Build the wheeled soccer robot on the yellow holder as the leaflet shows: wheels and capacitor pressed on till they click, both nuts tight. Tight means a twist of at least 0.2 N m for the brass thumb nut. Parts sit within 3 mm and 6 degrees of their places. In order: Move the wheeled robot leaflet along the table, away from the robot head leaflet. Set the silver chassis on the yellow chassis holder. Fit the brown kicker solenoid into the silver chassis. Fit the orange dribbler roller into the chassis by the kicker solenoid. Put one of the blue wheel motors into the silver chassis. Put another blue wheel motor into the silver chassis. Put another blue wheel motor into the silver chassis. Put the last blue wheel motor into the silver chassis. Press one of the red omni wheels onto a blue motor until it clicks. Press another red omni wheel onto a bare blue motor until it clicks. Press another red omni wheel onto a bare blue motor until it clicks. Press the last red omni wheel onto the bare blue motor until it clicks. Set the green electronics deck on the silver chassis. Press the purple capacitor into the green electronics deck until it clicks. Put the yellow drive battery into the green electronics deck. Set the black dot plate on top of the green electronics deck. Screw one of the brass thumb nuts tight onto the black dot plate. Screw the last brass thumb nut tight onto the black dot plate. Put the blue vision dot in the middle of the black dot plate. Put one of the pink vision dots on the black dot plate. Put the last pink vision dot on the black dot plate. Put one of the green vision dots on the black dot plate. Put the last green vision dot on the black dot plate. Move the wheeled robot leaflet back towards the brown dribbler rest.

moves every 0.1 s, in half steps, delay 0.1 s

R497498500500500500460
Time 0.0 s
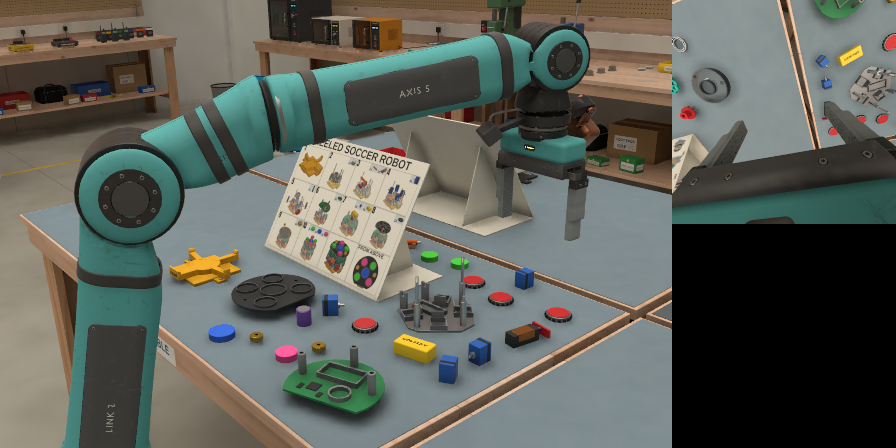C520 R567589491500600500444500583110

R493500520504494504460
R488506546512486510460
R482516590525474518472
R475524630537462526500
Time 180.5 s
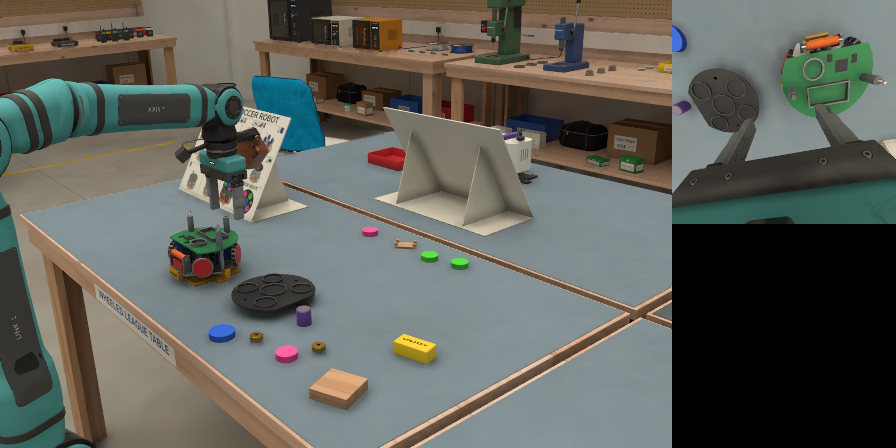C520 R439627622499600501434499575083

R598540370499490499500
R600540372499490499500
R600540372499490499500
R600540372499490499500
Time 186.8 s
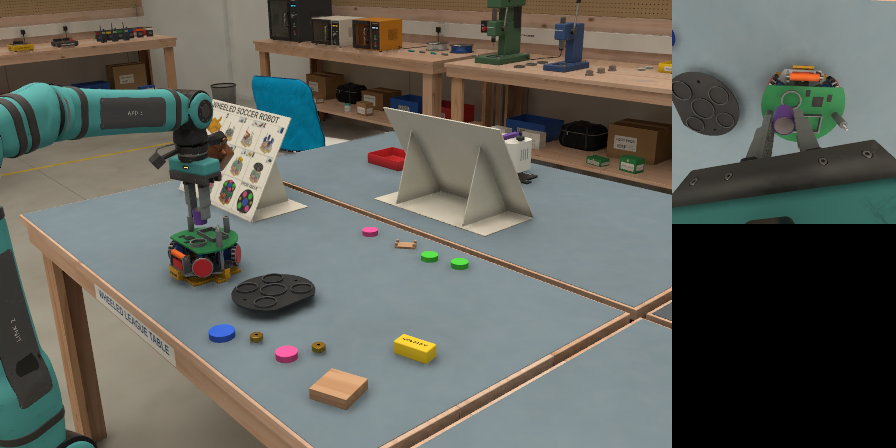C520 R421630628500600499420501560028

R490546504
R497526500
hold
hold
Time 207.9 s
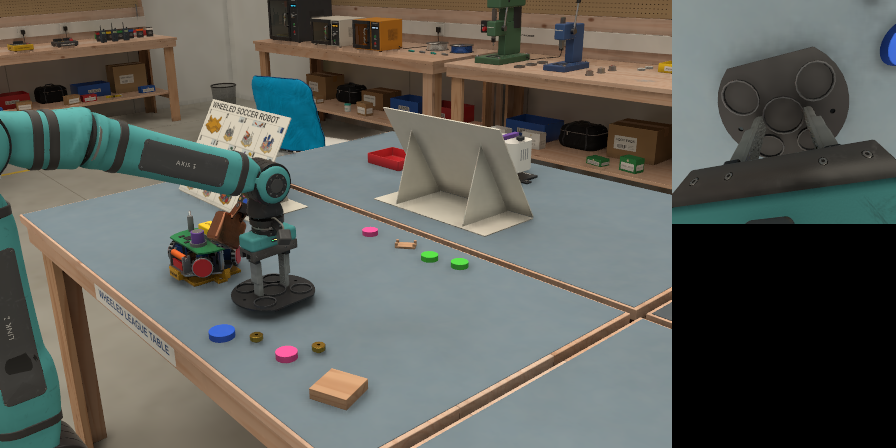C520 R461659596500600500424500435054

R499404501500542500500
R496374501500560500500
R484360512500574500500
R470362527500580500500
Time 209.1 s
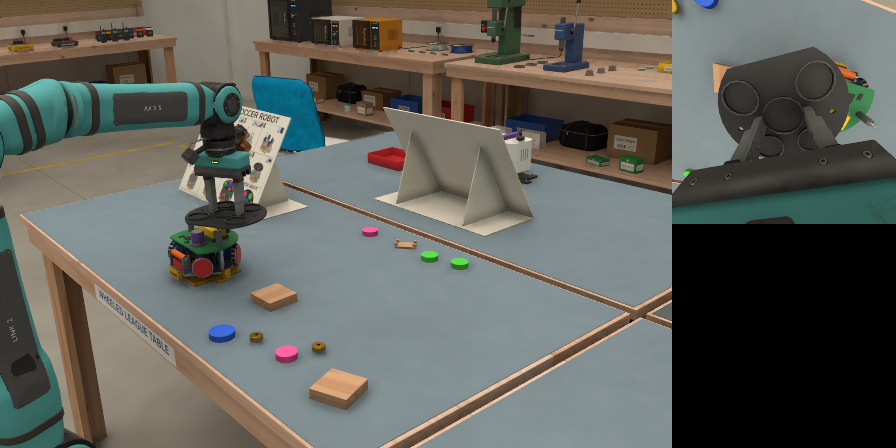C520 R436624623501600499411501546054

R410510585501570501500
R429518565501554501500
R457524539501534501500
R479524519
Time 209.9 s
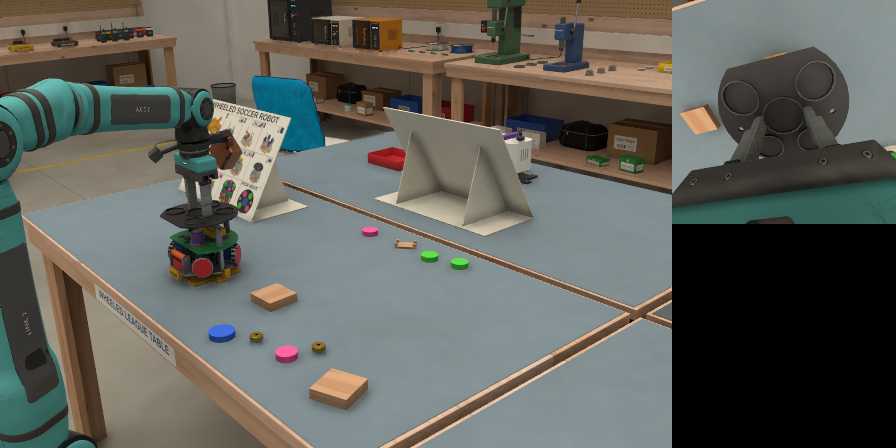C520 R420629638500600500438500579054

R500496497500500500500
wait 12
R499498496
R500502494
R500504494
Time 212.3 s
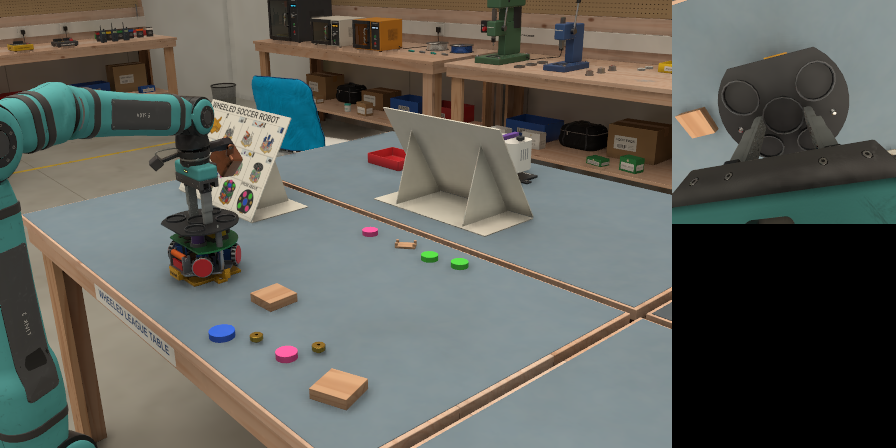C520 R420634638500600500438500579054

hold
hold
hold
R500496497
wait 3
R500498497500500500510
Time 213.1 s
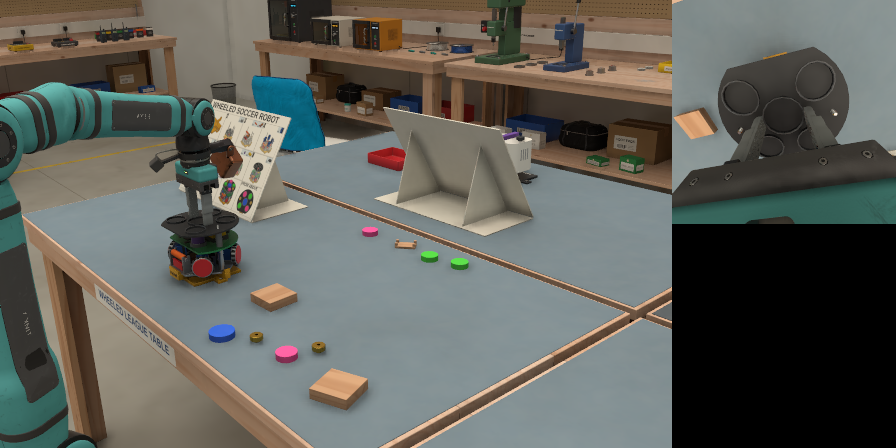C520 R420634638500600500438500579054

R500498497500500500508
hold
hold
R499488499
R497466497500498500500
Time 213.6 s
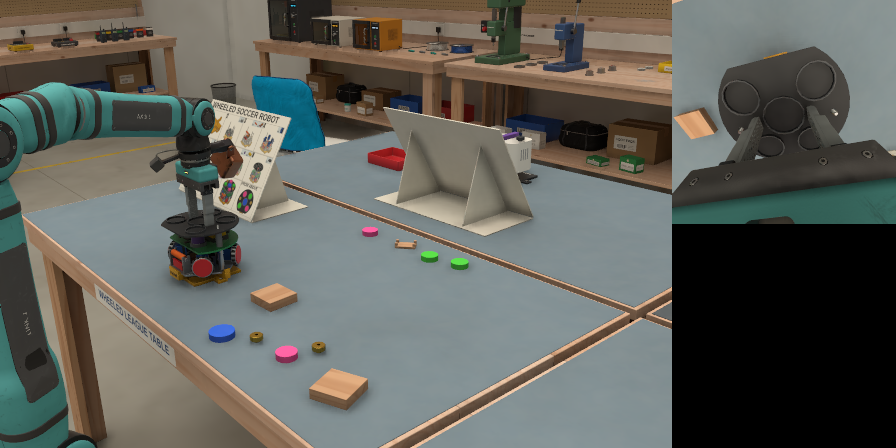C520 R420634638500600500438500579062

R505448482500486500500
R524442443500462500500
R543456402500438500500
R557486370501424499500
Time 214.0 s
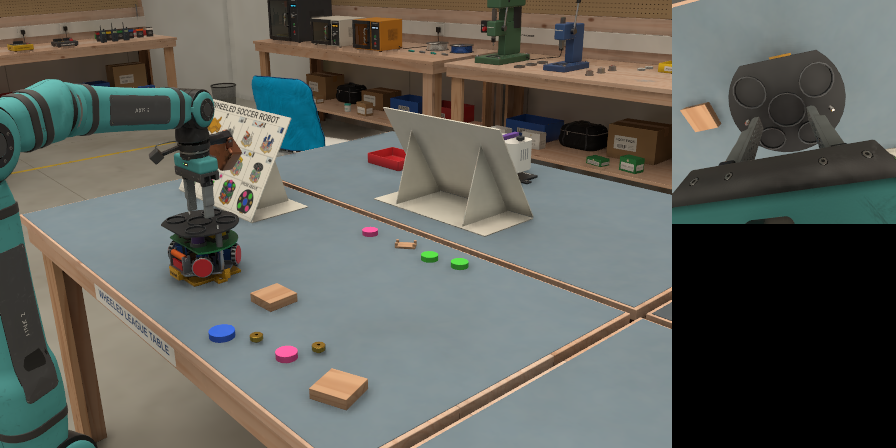C520 R421628635500600500433500574062

R565516354500418500500
R568534349500416500500
R568540349500414500500
R567542347500414500500
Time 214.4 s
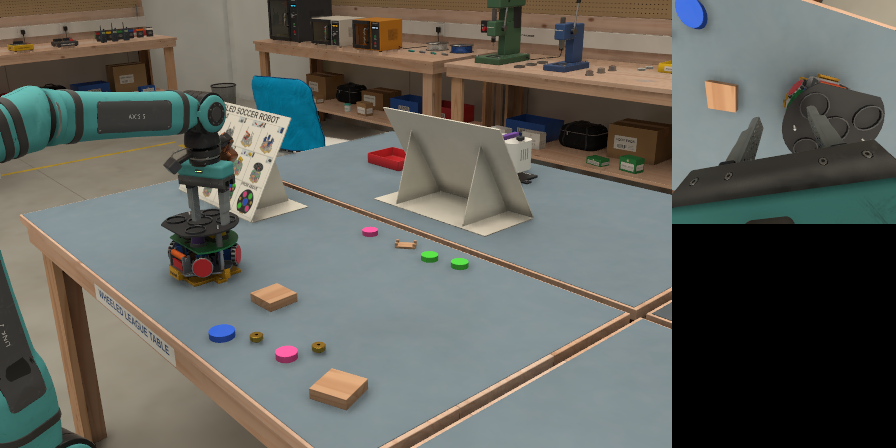C520 R431628614500600500407500538062

R567544347499414499483
R568544346499416499500
R568544346497416497500
R570542348499416499500
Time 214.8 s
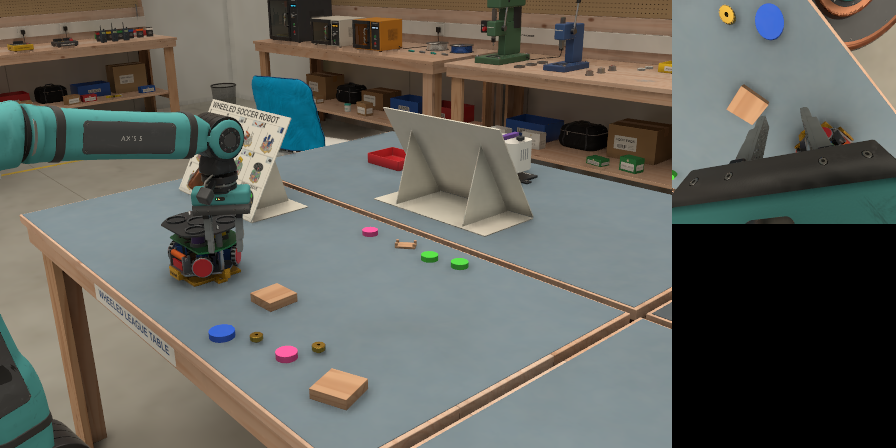C520 R442635589499600501400499490045

R566546353497416497500
R562552360497420500500
R551556381496428498500
R538558414496444498500
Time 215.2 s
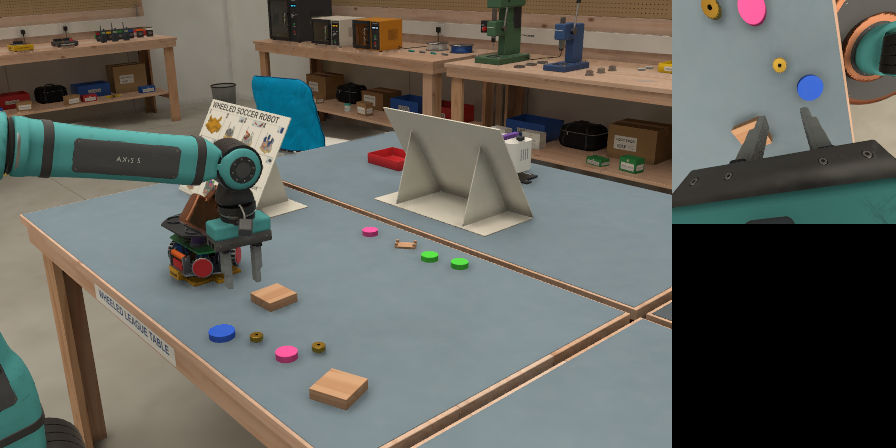C520 R452643565499600501416500446045

R522548447497460497500
R510532475
R502514490499490499500
hold
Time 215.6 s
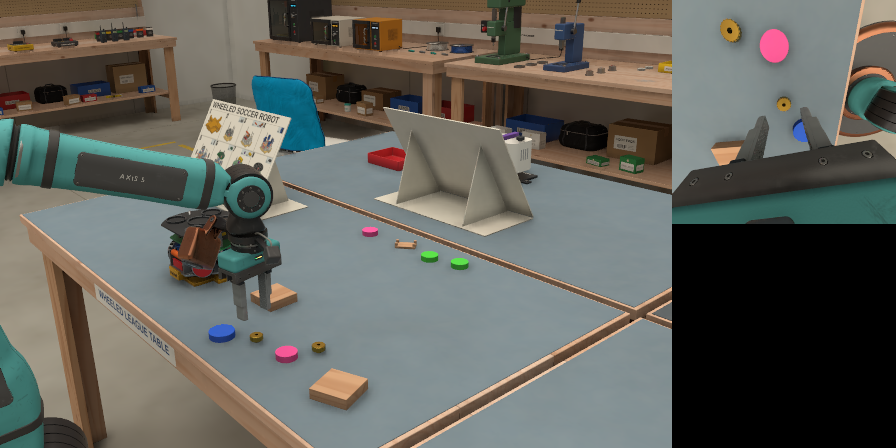C520 R457651554500600500434500425045

hold
hold
hold
hold
R499498501
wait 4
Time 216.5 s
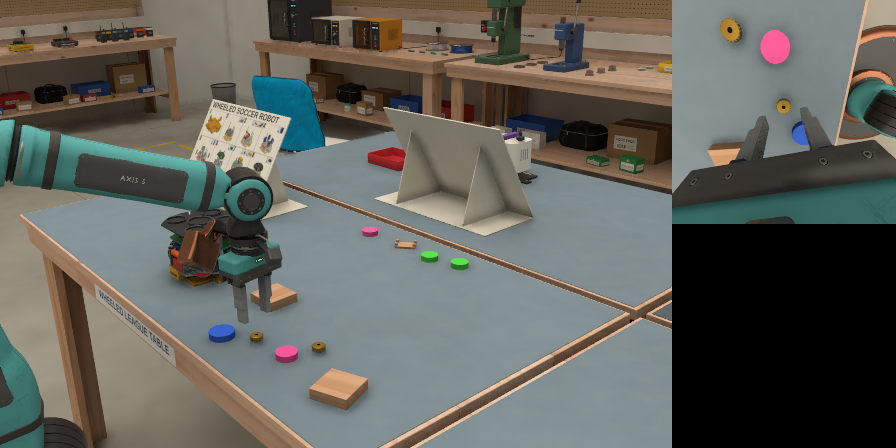C520 R457652554500600500434500424045

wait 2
R499516499
R499532499
R499548499
R500552500
R497546500
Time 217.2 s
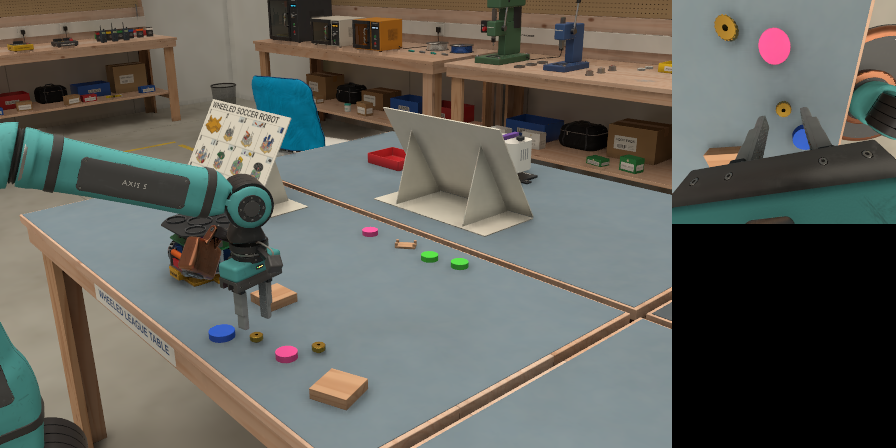C520 R457656554500600500434500424045

R499536501
R497520500
hold
hold
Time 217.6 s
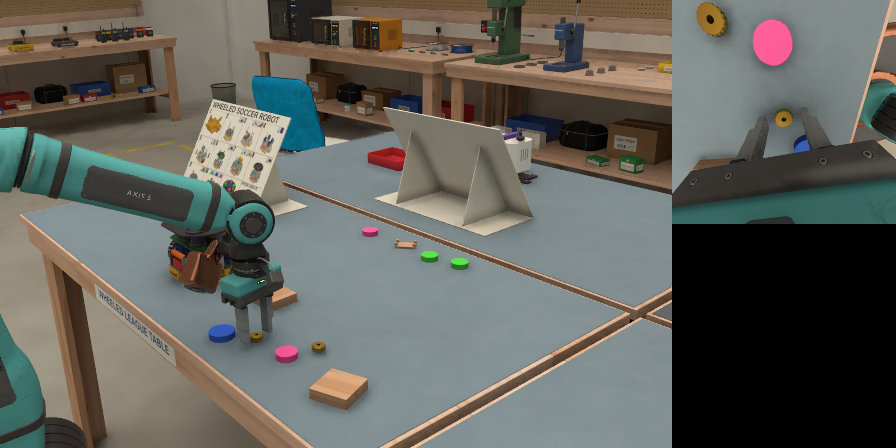C520 R457663554500600500434500424045

R499498499500500500460
R499498499500500500460
R500498500500500500469
hold
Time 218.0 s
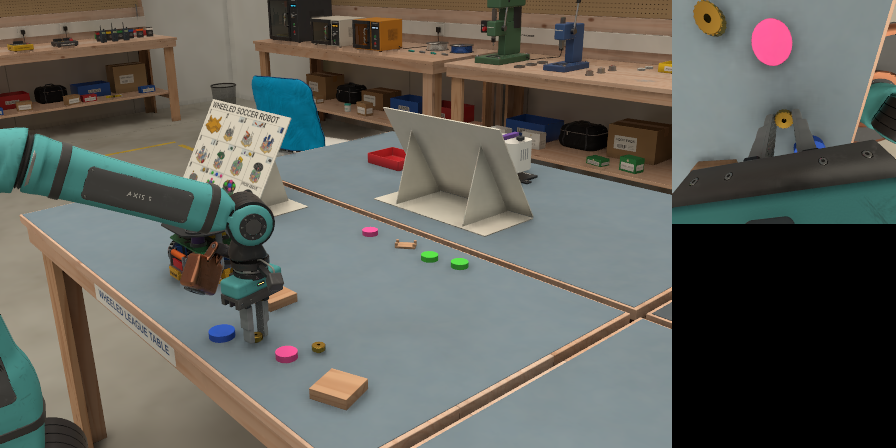C520 R457663554500600500434500424023

hold
R499498499
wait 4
R497474503500494500500
R492450512500484500500
R480424543500466500500
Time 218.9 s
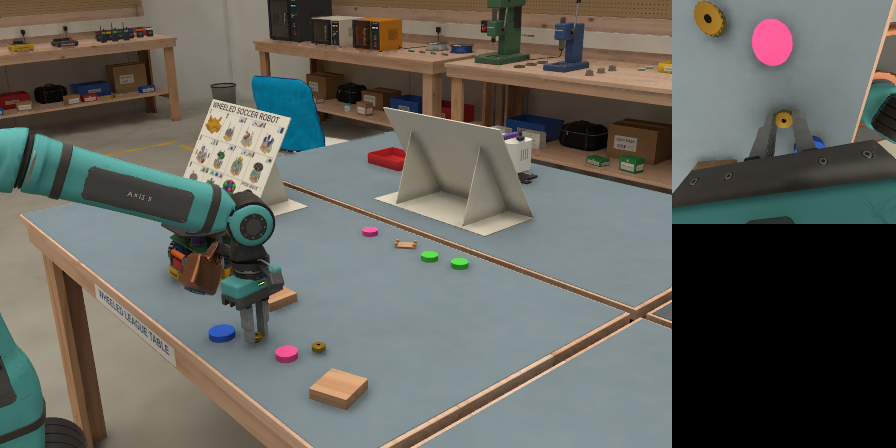C520 R457663554500600500435500424023

R465414578500448500500
R455412608500436500500
R447418626501430501500
R441424635501428501500
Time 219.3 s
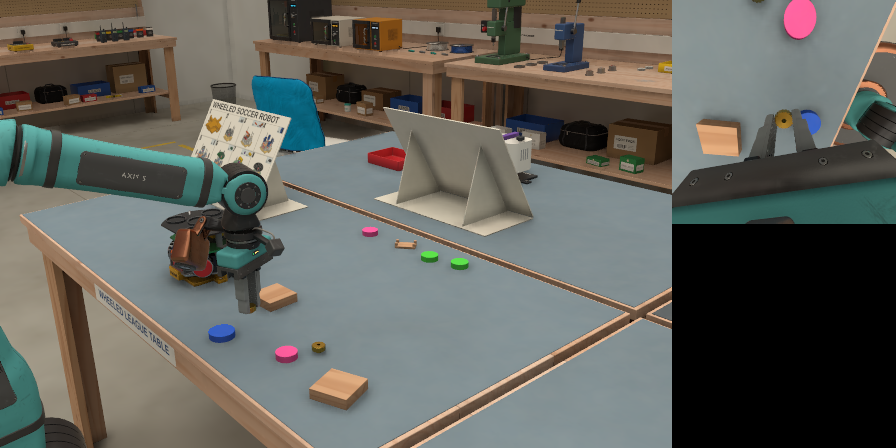C520 R453650564500600499455499411023

R440428639503426503500
R440428639503426500500
R440428639503426500500
R440430639501426501500
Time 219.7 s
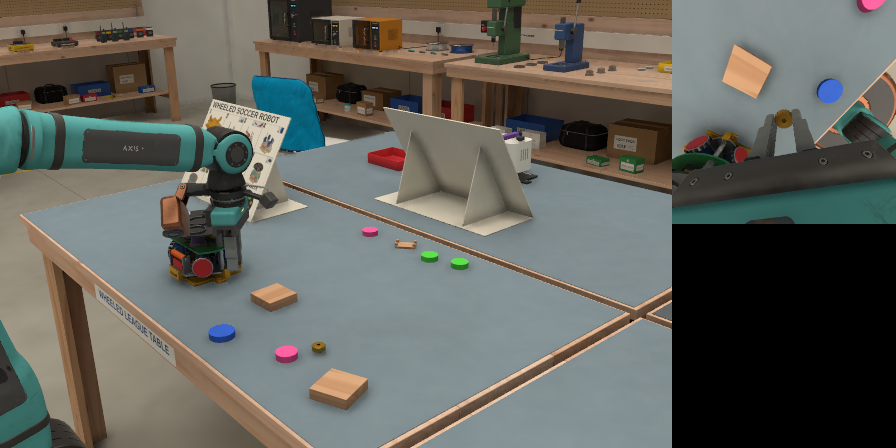C520 R444638586500600499494499400023

R440430639501426501500
R441436637501426501500
R446444631501430501500
R454472607501442501500
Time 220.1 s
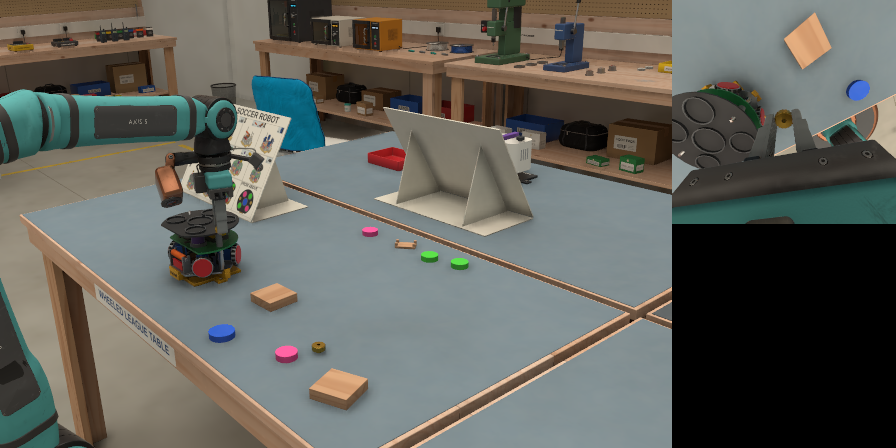C520 R435627609500600499535499406023

R467500576501456501500
R480520543501474501500
R489524518501486501500
R497518506
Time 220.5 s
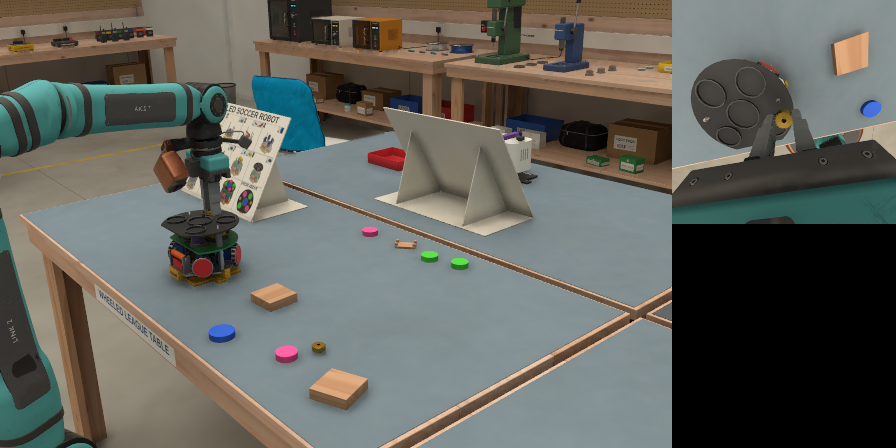C520 R429625624500600499560500420023

hold
hold
hold
hold
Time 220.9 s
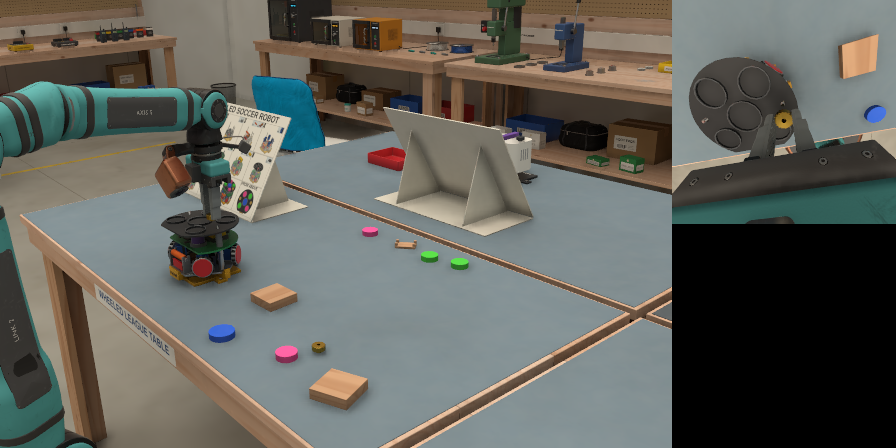C520 R429628624499600500562500421023

hold
hold
R499498496
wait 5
R500498500
R504500502501500499500
R507504505
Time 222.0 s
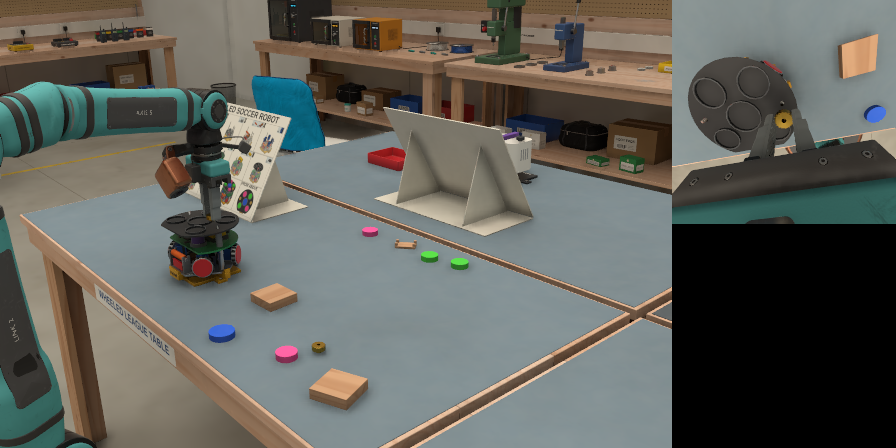C520 R429628624500600500562500421023

R510506505
R510508505
R510508505
R506508503
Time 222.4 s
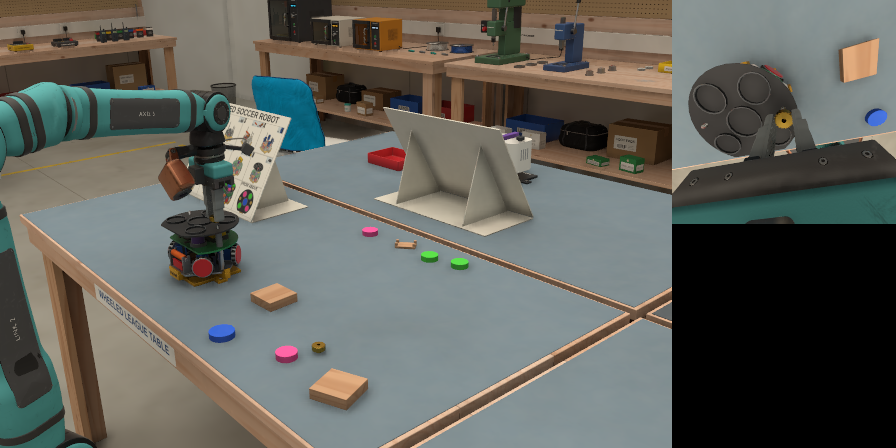C520 R431629625500600500562500421023

R501510501
R499512499
R499512499
R500510497
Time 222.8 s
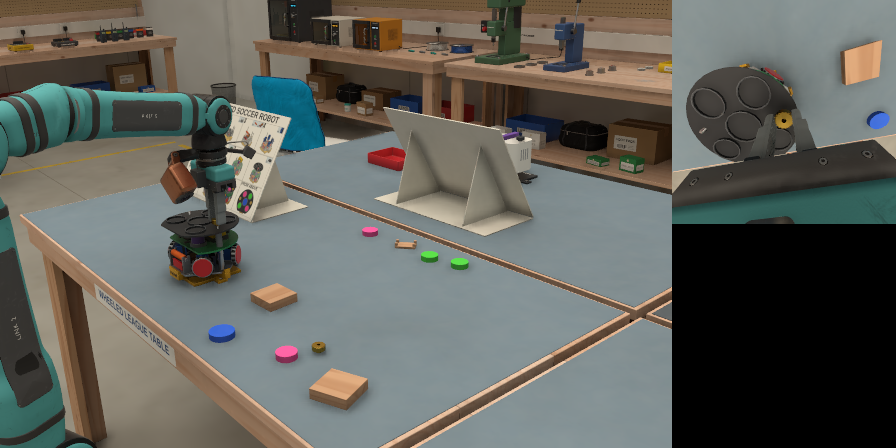C520 R431631626500600500562500421023

hold
R499498499
hold
hold
R500498497
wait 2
R500498497500506500500
R500498497500546500500
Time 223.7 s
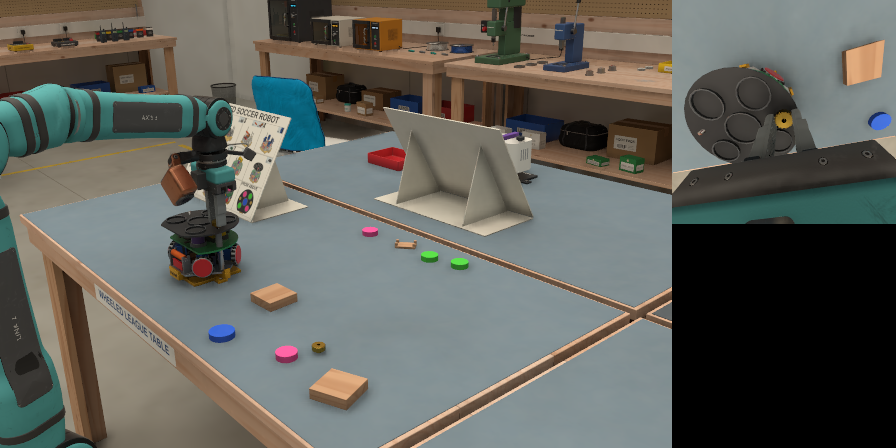C520 R431632626500600500562500421023

R500498497500590500500
R499498496500626500500
R499498496500642500500
R499498496500646500500
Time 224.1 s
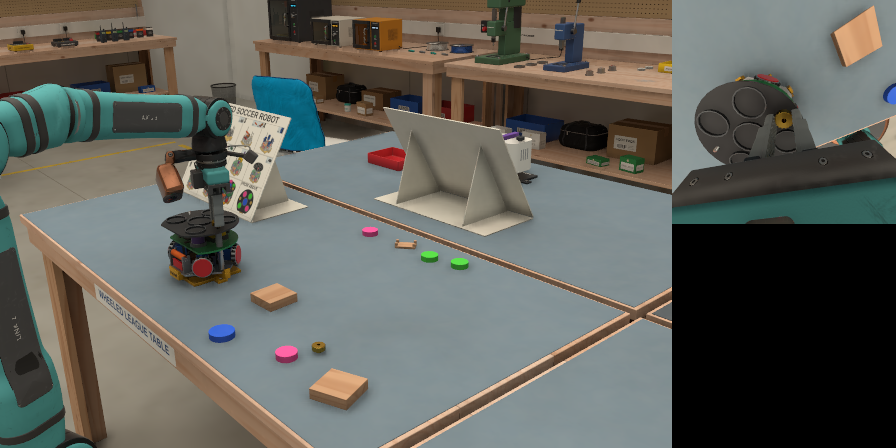C520 R431632626500600500528500404023

R499498496500648500500
R499498496499648501500
R499498496499648501500
R500498497499648501500
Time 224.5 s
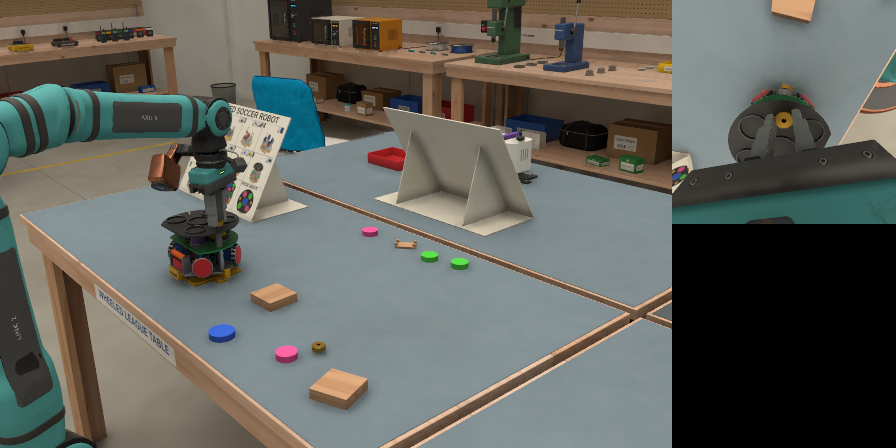C520 R431632626500600500448500415023

R500498497500648500500
R500498497500648500500
R500498497500648500500
R500498497500648500500
